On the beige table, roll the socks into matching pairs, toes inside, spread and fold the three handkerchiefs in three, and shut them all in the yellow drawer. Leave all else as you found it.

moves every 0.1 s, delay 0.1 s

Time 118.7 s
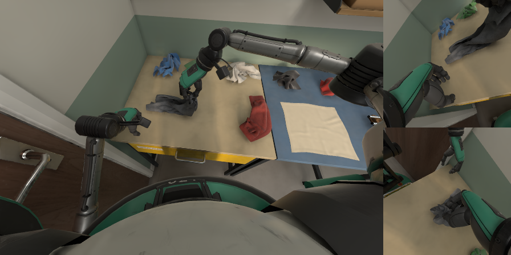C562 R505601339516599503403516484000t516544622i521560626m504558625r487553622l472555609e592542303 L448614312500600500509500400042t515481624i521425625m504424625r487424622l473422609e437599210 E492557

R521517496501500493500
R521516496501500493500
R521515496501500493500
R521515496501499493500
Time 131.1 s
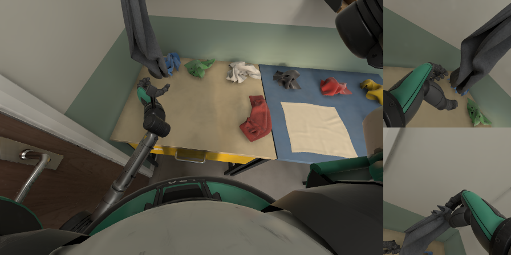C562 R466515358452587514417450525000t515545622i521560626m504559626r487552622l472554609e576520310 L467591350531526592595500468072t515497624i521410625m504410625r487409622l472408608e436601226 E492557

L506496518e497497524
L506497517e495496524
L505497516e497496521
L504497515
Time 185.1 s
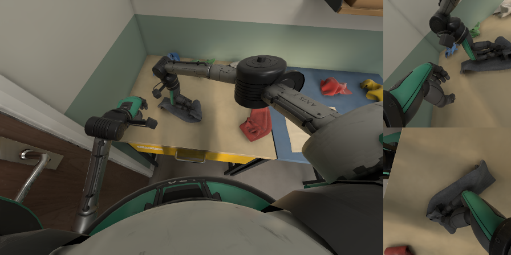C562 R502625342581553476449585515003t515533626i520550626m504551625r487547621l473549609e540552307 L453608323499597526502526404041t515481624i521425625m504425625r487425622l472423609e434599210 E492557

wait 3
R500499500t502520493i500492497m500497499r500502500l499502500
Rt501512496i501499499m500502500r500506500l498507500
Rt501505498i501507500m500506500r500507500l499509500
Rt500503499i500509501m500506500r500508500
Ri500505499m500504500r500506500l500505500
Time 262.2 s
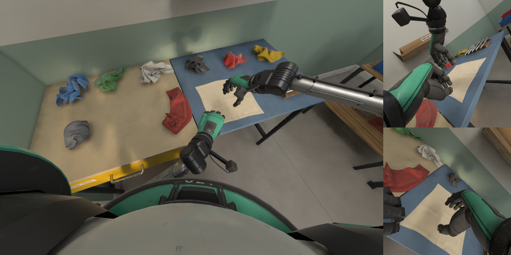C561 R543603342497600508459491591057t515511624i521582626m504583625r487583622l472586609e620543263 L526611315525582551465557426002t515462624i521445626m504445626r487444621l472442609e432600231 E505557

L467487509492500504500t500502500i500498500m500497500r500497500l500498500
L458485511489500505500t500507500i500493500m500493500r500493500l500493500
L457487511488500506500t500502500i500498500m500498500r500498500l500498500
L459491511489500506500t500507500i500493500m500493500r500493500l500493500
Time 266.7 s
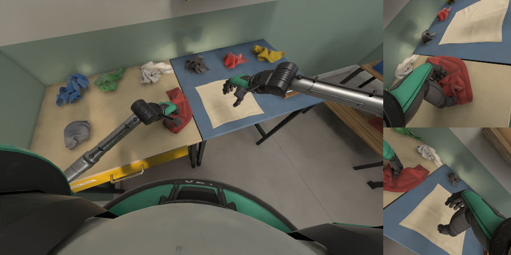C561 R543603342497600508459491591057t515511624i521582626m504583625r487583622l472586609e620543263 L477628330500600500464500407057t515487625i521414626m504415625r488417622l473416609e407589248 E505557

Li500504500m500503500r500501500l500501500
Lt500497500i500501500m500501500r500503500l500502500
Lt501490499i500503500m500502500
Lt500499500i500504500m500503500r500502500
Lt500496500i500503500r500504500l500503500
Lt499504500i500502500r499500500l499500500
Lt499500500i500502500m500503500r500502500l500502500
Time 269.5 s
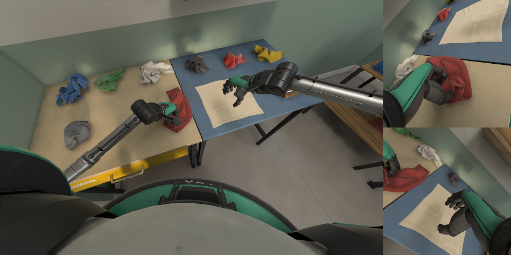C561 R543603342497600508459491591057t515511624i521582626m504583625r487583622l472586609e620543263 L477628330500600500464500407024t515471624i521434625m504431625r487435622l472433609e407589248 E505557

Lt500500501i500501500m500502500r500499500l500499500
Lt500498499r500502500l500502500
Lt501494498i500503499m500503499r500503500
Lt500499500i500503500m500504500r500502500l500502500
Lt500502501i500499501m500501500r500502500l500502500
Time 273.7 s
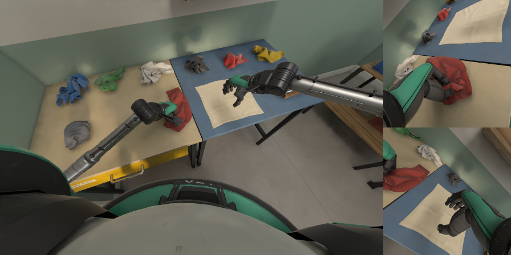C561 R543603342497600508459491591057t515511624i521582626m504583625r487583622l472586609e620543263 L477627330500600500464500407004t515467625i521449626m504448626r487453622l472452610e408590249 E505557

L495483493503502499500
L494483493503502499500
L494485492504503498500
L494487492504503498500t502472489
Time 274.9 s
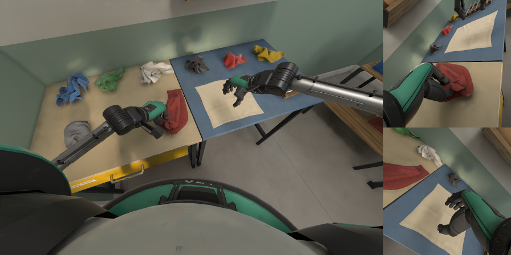C561 R543603342497600508459491591057t515511624i521582626m504583625r487583622l472586609e620543263 L471615322506599513455514412003t516467625i521449626m505449626r487453622l472452610e393578238 E505557

hold
Rt500502500i500499500m500499500r500499500
R486500502502497502500t500504500r500497500l500496500
R467501506505492504500t500509500i500496500m500498500r500494500l500494500
R454502509507489505500t500503500i500497500m500497500r500497500l500498500
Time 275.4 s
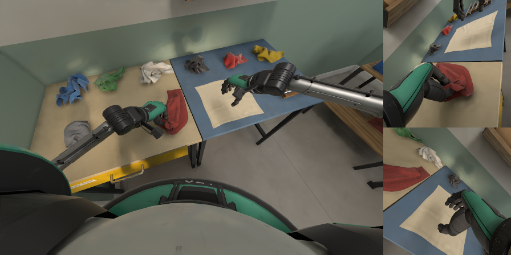C561 R539603343495599510457489589053t515514624i521582626m504582625r488581622l472583610e619543264 L471615322506599512455514412003t516467625i521449626m505449626r487453622l472452610e393578238 E505557

R452503510508488506500t500504500i500495500m500495500r500495500l500496500
R454505510509488507500t500504500i500495500m500495500r500494500l500496500
R456506510509488507500t500504500i500495500m500494500e481513518
R458507510509488506500t500504500i500494500m500495500r500494500l500496500
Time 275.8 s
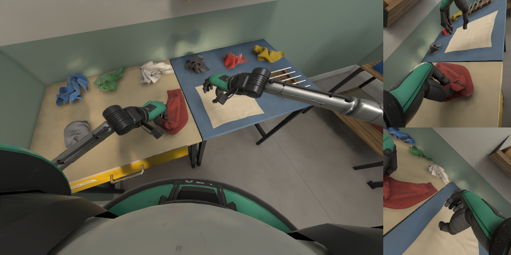C561 R520605347484597519444476579042t515519625i521576626m504577625r488575622l472578609e612550271 L471615322506599512455514412003t516467625i521449626m505449626r487453622l472452610e393578238 E505557

R458508511508488506500t500504500i500495500m500494500r500494500l500495500
R460509511508488507500t500504500i500494500m500495500r500494500l500491500
R461510512508488507500t500505500i500494500m500494500r500494500l500495500
R461512513507489505500t500504500i500494500m500495500r500494500l500495500
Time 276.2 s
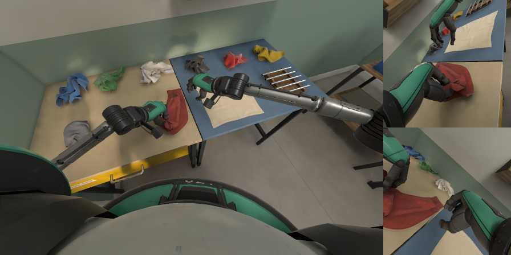C561 R502608352472593525434462565030t515524625i521569626m504570625r488567622l472570610e603554279 L471615321506599512455514412003t516467625i521449626m505449626r487453622l472452610e393578238 E505557

R460514515504491504500t500505500i500494500m500494500r500494500l500495500
R460518516502492503500t500505500i500494500m500495500r500494500l500494500
R460522516502492502500t500505500i500494500m500495500r500495500l500494500
R466523514502492502500t500505500i500494500m500495500r500494499l500494500
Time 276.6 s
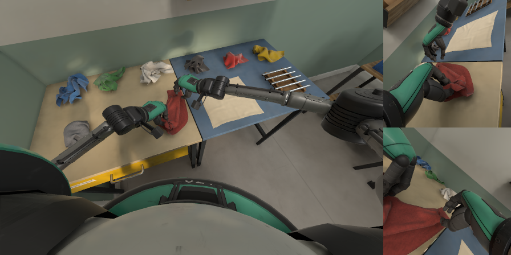C561 R486614358464590526428456554017t515530625i521561626m504563625r488560622l472564610e589556287 L471615321506599512455514412003t516467625i521449626m505449626r487453622l472452610e393578238 E505557

R475522511502492502500t500505500i500494500m500495500r500494499l500494500
R486519509502494502500t499505500i500494500m500495500r500494500l500494500
R493516505t499505500i500493500m500494500r500495500l500494500
R498515502500500500500t500506500m500494500r500497500
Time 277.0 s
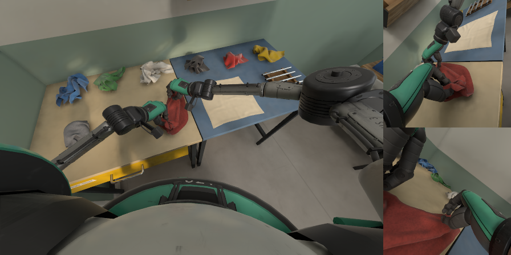C561 R476623362459588524424453545005t515536625i521554626m504557626r487553622l472557610e573551296 L471615321506599512455514412003t516467625i521449626m505449626r487453622l472452610e393578238 E505557

R499515501t500506500m500494500
R499513501t500503499i500498499m500499499
R498512500t501509497i499493498m500497499r500496500l501495500
R499508500t502515494i499489496m500496498
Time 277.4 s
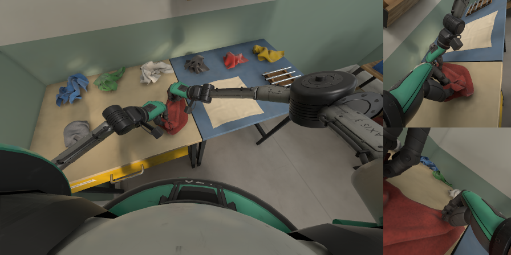C561 R475628362460588524424453545000t515540625i521551626m504551625r487551622l472553610e568553296 L471615321506599512455514412003t516467625i521449626m505449626r487453622l472452610e393578238 E505557

Rt502521492i499486495m500494498
Rt503519492
hold
hold
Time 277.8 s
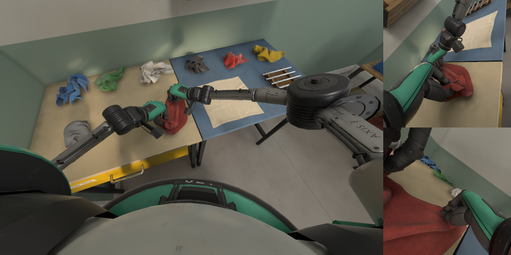C561 R475630363460588524424453546000t514546623i525548625m504550625r487547622l473549610e567555295 L471615321506599512455514412003t516467625i521449626m505449626r487453622l472452610e393578238 E505557

R500500500
hold
R500501501
hold
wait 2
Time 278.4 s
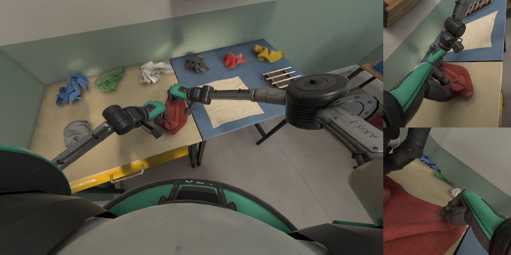C561 R475630363460588524424453545000t514547622i525547625m504550625r487547622l473549610e567555295 L471615321506599512455514412003t516467625i521449626m505449626r487453622l472452610e393578238 E505557

hold
L498499497t502474491i498514494m500508496
L496498494t501478493i499512495m499507497
L494498492501501499500t501481494i500511496m499506497
L494498492t501483495i501509497m500505498
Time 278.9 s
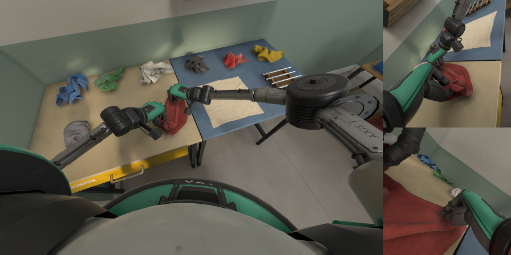C561 R475630363460588524424453546000t514547622i525547625m504550625r487547622l473549610e567555295 L470614320506599513455514412004t515467625i520448626m504449626r487453622l472452610e392577237 E505557

L494498492501501500500t501485496
L495497492501501500500t500486496i499509497
L495498492i500508497m500505498e490487494
L494498492501501500500t500486496
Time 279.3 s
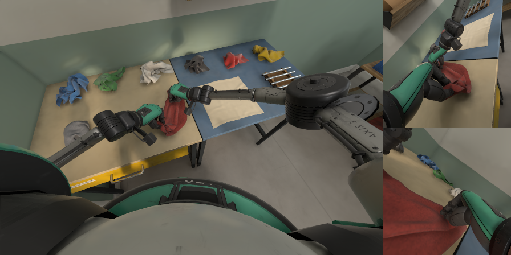C561 R475630363460588524424453546000t514547622i525547625m504550625r487547622l473549610e567555295 L468613317508599514453516413004t515468626i521449626m504449626r487453622l472452610e389573234 E505557

L494498492t500487497
L495498492501501499500
L497499495
hold
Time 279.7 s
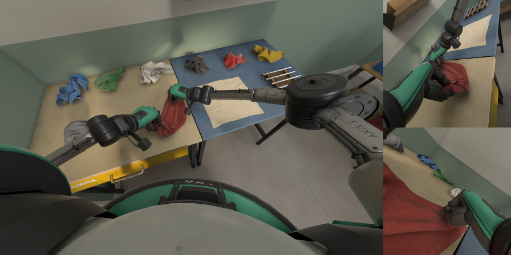C561 R475630363460588524424453545000t514547622i525547625m504550625r487547622l473549610e567555295 L466613314508598515452517414004t515469626i522451625m503449626r487453622l472452610e385568231 E505557

hold
hold
hold
hold
hold
hold
L500499500
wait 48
L497502499500501500500
L494503498501502500500
L492504497502502499500
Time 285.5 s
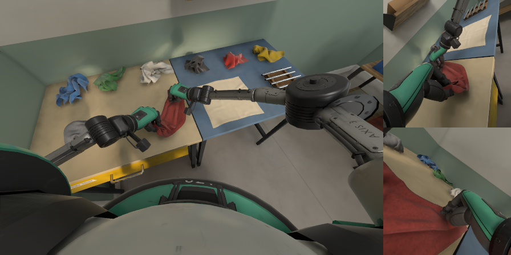C561 R475630363460588524424453546000t514547622i525547625m504550625r487547622l473549610e567555295 L466613313509598515452518414004t515469626i522451625m503449626r487453622l472452610e384566230 E505557

L492504498502502499500
L492504498501502499500
L493504498501502499500
L493504497502502499500
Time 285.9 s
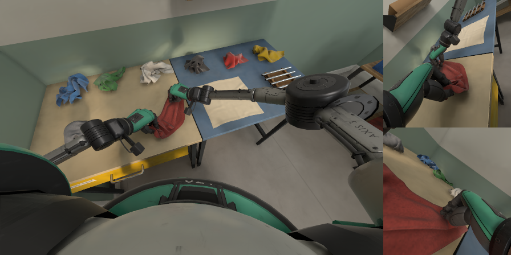C561 R475630363460588524424453545000t514547622i525547625m504550625r487547622l473549610e567555295 L463615313510598517449520416004t515469626i522451625m503449626r487453622l472452610e382562228 E505557

L492504497
L492504497501502499500
L492504498501502499500
L493504498502502499500
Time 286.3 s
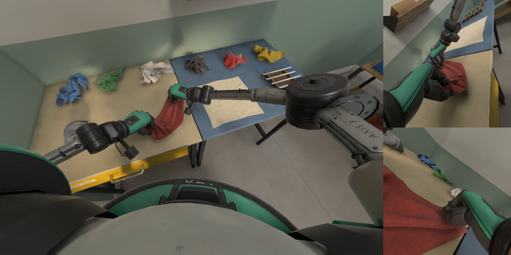C561 R475630363460588524424453545000t514547622i525547625m504550625r487547622l473549610e567555295 L460616312512597519448522418004t515469626i522451625m503449626r487453622l472452610e380558226 E505557

L492504498502502499500
L492504497502502500500
L493504497501502500500
L496503498
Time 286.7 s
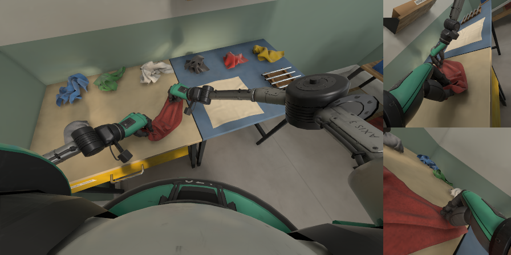C561 R475630363460588524424453545000t514547622i525547625m504550625r487547621l473549610e567555295 L457618311514597521445525420004t515469626i522451625m503449626r487453622l472452610e379554224 E505557

hold
hold
L500499500
hold
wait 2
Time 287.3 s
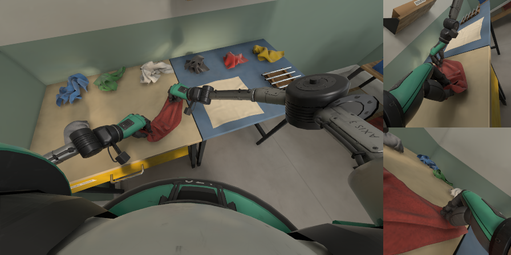C561 R475630363460588524424453546000t514547622i525547625m504550625r487547621l473549610e567555295 L456619310514597521445525421004t515469626i522451625m503449626r487453622l472452610e379553223 E505557

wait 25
L500500500e502503497
Le507512489
Le512519483
Le516524477
Le520526477
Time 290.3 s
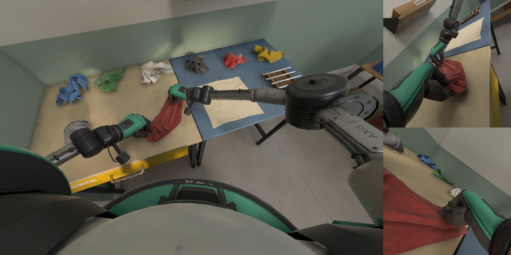C561 R475630363460588524424453546000t514547622i525547625m504550625r487547621l473549610e567555295 L456619310514597521445525421004t515469626i522451625m503449626r487453622l472452610e381557219 E505557

L500500500e524527477
Le528528477
Le532529478
Le536529479
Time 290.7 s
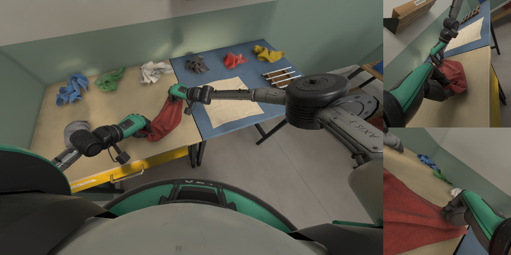C561 R475630363460588524424453545000t514547622i525547625m504550625r487547621l473549610e567555295 L456619310515597521444525421004t515469626i522451625m503449626r487453622l472452610e391568210 E505557

Le531523484
hold
hold
L500500500
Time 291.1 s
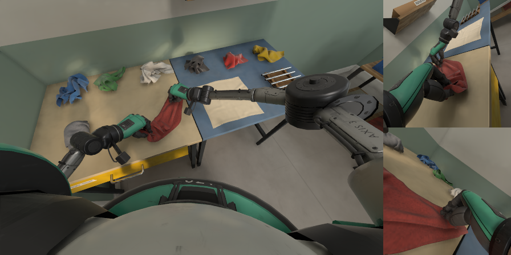C561 R475630363460588524424453546000t514547622i525547625m504550625r487547621l473549610e567555295 L456619311515597521444526421004t515469626i522451625m503449626r487453622l472452610e402577204 E505557

hold
hold
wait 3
L495501499t501481494i499508497m501506497
L490502498499501500500t502474491i498512495m501508496
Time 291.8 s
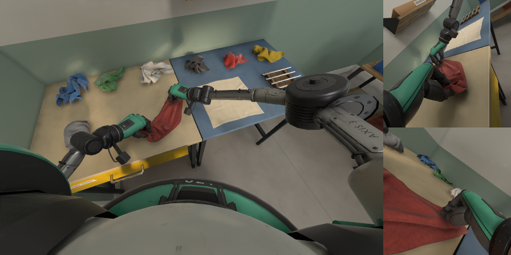C561 R475630363460588524424453546000t514547622i525547625m504550625r487547621l473549610e567555295 L456619310515597521444526421004t515469626i522451625m503449626r487453622l472452610e402577204 E505557

L486503497499502501500t502471490i498513495
L486503498499502501500
L486503497499502501500m501508496
L487503497499502500500
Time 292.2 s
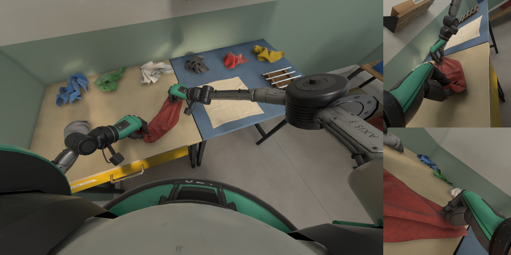C561 R475630363460588524424453546000t514547622i525547625m504550625r487547621l473549610e567555295 L451620310514597519442524422003t516468626i522450626m503449627r487453622l472452610e398573204 E505557

L486503497499502501500
L486503497499502501500
L486503497499502501500
L487503497499502501500
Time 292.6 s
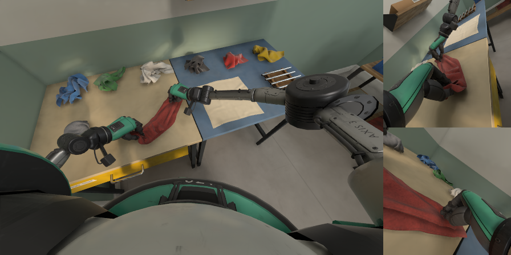C561 R475630363460588524424453546000t514547622i525547625m504550625r487547621l473549610e567555295 L446621308514597518440523423003t516468626i522450626m504449627r487453622l472452610e394568204 E505557

L487503497499502501500
L487503497499502501500i497514494
L486503497499502501500
L487503498499502501500
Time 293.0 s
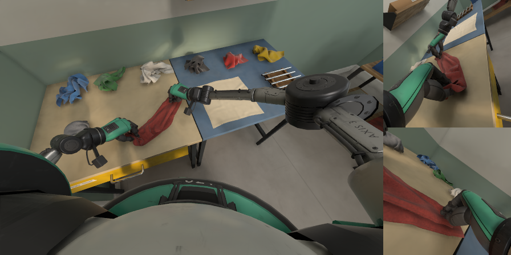C561 R475630363460588524424453546000t514547622i525547625m504550625r487547621l473549610e567555295 L441623307514598516437521425003t516468626i521449626m504449627r487453622l472452610e392564204 E505557

L492502498i501515494
L497500499500501500500
L499499500
hold
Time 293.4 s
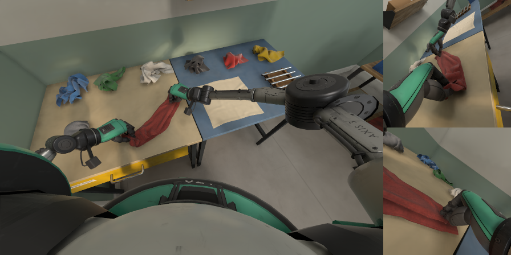C561 R475630363460588524424453546000t514547622i525547625m504550625r487547621l473549610e567555295 L437623307513598515436520426003t514467626i517449626m504449627r487453622l472452610e390562204 E505557

hold
hold
hold
hold
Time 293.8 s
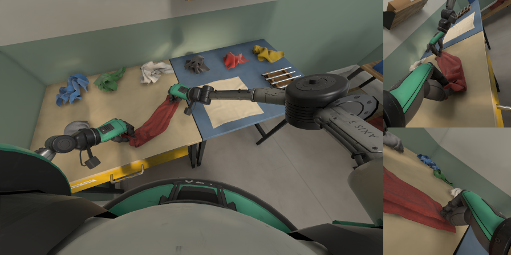C561 R475630363460588524424453546000t514547622i525547625m504550625r487547621l473549610e567555295 L437623307514598515436521426003t514467626i517449626m504450627r487453622l472452610e390562204 E505557

hold
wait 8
R501489500500501500500t503513495i495491496m501496498r500501500l500501500
R502480499500502500500t502504498i496497498m501500499r500504500l499505500
R502482500t501495501i497505500m500504500r500508500l501505499
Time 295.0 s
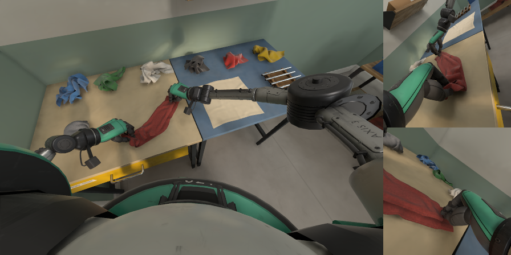C561 R475628363460588524425453546000t513547623i523548625m504550625r487547621l473549610e568554295 L437623307514598515436521426003t514467626i517449626m504450626r487453622l472452610e390562204 E505557

R501492499t502491502i499506500m500505500r500508500l500506500e506501498
Rt502492502i499505500l500505500e502504498
Rl499504500
R501494498500501500500t501497500i500503500m500502500r500502500l500504500
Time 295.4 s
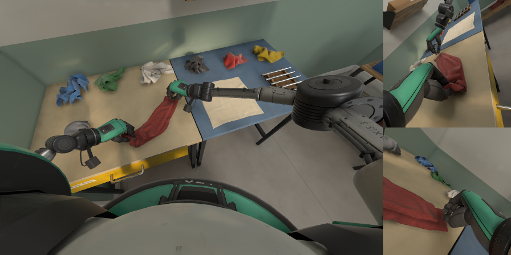C561 R476625363460588525425453547001t515539624i521555625m504555625r487556621l473556609e571555295 L437624307514598515436521426003t514467626i517449626m504450626r487453622l472452610e390562204 E505557

R501486496500502500500t500498500l500503500
R501483488501504502500
R501484479502506503500
R503487467502507503500e528546464
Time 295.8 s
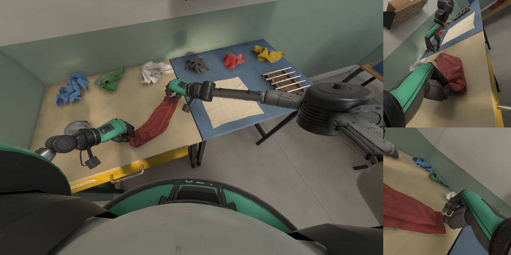C561 R476620359460588527428452550005t515537624i521557625m504557625r487557621l473560609e576557292 L437624307514598515436521426003t514467626i517449626m504450626r487453622l472452610e390562204 E505557

R504486458503508503500e524548456
R503488450503508504500e519549449
R501490446504508504500e512546445
R498493446503508504500e504541446
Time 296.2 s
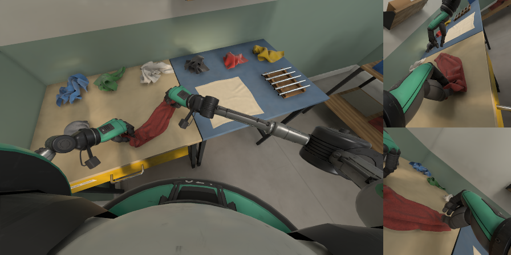C561 R477615342460585534436447555005t515537624i521557625m504557625r487557621l473560609e586575276 L437623307514598515436521426003t514467626i517449626m504450626r487453622l472452610e390562204 E505557

R496495449503508504500e498535447
R493498455502508503500
R489501459502507502500
R485503462502506501500
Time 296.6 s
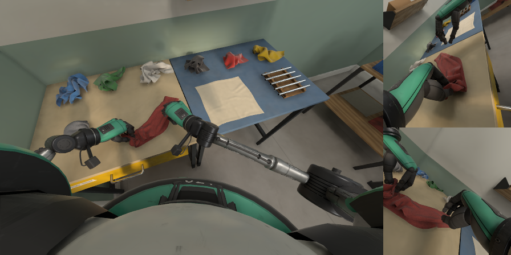C561 R476613323461582542445442560005t515537624i521557625m504557625r487557621l473560609e586590255 L437623307514598515436521426003t514467626i517449626m504450626r487453622l472452610e390562204 E505557

R482505463502506501500
R479506463501506501500e475516462
R477508464501506502500e473513462
R474510466501506502500e469511462
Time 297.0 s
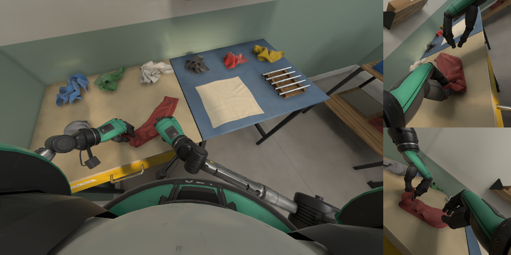C561 R469615308463580547451440563005t515537624i521557625m504557625r487557621l473560609e578598238 L437623307514598515436521426003t514467626i517449626m504450626r487453622l472452610e390562204 E505557

R472513468501506501500e467508463
R480509478501504500500e476504475
R491504490501502500500e490501489
hold
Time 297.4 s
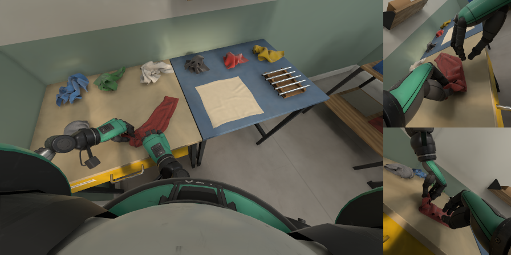C561 R460619298466579551456439565005t515537624i521557625m504557625r487557621l473560609e567601224 L437623307514598516436521426003t514467626i517449626m504450626r487453622l472452610e391562204 E505557

hold
hold
hold
hold
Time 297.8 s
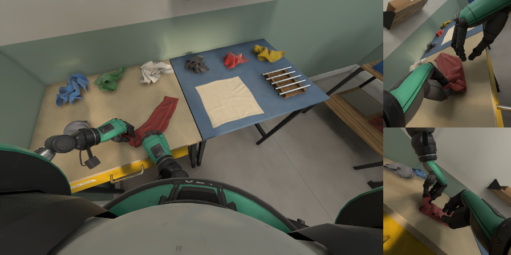C561 R460619297466579551456439565005t515537624i521557625m504557625r487557621l473560609e566601224 L437623307514598515436521426003t514467626i517449626m504450626r487453622l472452610e390562204 E505557

hold
L503499502496501504500
L506498504492502508500
L506497506489503510500
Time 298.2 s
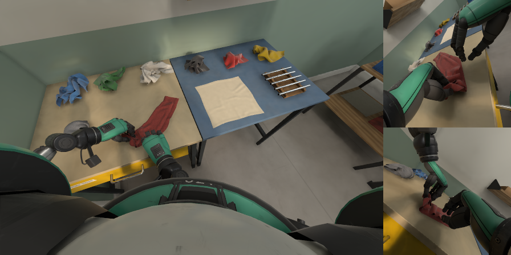C561 R460619298466579551456438565005t515537624i521557625m504557625r487557621l473560609e566601224 L438623307510599512434516426003t514467626i517449626m504450626r487453622l472452610e390562206 E505557

L506497506489503510500m501508496
L506497506489503510500
L507498505490503510500
L507499505490503510500
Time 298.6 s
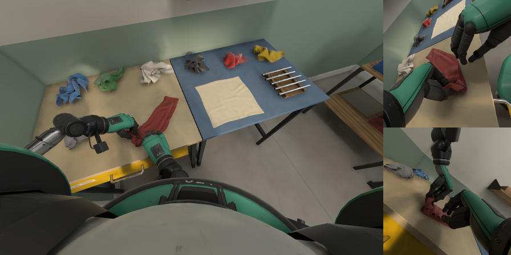C561 R460619298466579551456439565005t515537624i521557625m504557625r487557621l473560609e566601224 L439622308496600496431495428003t514467626i517449625m504450626r487453621l472452610e384561219 E505557

L508500505489503510500
L508500506489503510500
L507500506489503510500
L508501506489503510500
